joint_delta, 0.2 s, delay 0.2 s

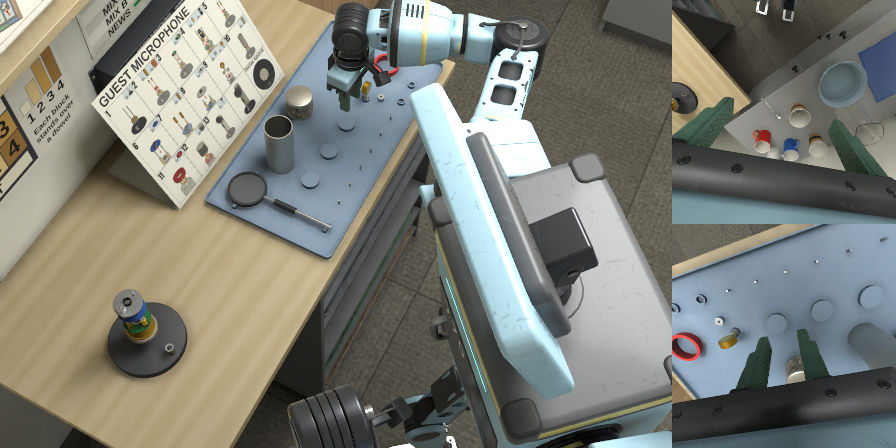R joints 112 131 -105 108 81 -88 24, 95 -660 128, -1 1 -100, 71 70 0, 31. L joints 120 33 -68 107 -61 115 -96, 336 144 455, 0 0 -100, 0 100 0, 110. Torso joints 511. Base. Camera 388 359 1464, -12 -48 -87, -97 24 1

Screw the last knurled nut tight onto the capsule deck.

R501543474354492548287500 L496500498499498499498500 T501 B500500500
